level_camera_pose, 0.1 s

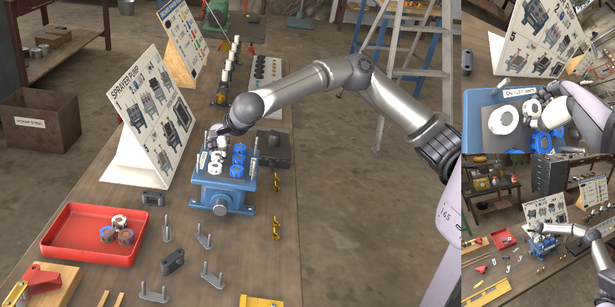R 13 556 895, 0 100 0, -49 0 87, 30, tips 12 17 104, 20 59 105, 5 60 106, -8 36 47. Base. Camera 677, 4 52 85, 100 -8 0
R503639474500600500451500587030t500500500i500500500m500500500r500500500 B500500500

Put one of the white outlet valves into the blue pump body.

R503639474500600500451500587035t500497500i500504500m500504500
